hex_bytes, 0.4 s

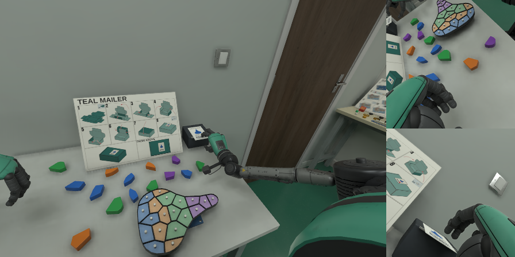R 89 453 621, -30 56 78, -20 -83 52, 37, tips 15 21 124, 24 73 126, 6 73 125, -10 40 66, -22 39 60. L -444 382 236, -19 96 -20, -87 -26 -42, 30, tips 15 -24 124, 21 -69 126, 4 -70 126, -13 -70 122, -27 -72 109. Base. Head -32 26. Camera 536, 4 53 85, 100 -7 0

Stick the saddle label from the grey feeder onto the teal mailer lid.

80188391A72381580BC0F80283C8008007B18007FF7B9800800800800800800800800800800800800800AE0800800800800800800800800800800800800800800800800800800800800
